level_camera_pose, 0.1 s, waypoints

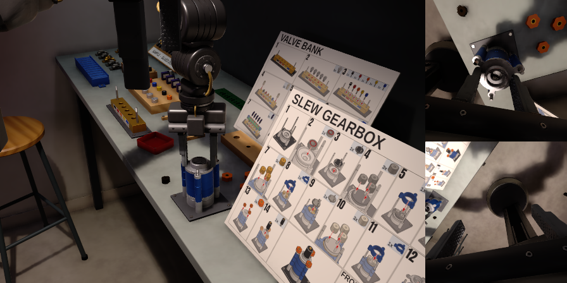R -56 123 424, 0 100 0, -16 0 -99, 110. L -35 459 811, 0 100 0, 100 0 -6, 47. Camera 567, -1 46 89, 100 1 0
R486531356500600500484500401110 L491615453500600500600500494047

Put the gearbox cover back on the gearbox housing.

R486531356500600500485500401110
